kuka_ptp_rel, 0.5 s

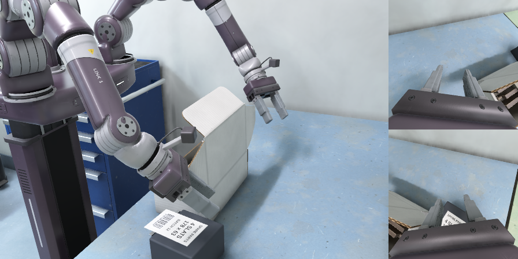R joints 22 33 54 57 -98 -35 -123, 599 -275 157, 60 36 -71, 51 -86 0, 50. L joints 13 41 34 75 -84 -32 -135, 614 197 162, 58 -41 -70, -57 -82 0, 50. Torso joints 784. Base. Camera 852 -823 571, -41 82 -40, 90 43 -5

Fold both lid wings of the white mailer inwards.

R: PTP_REL {A1 0.19, A2 -8.04, A3 7.03, A4 4.18, A5 5.23, A6 0.77, A7 -5.51}
L: PTP_REL {A1 0.15, A2 -5.01, A3 3.91, A4 3.66, A5 2.62, A6 -0.42, A7 -4.58}
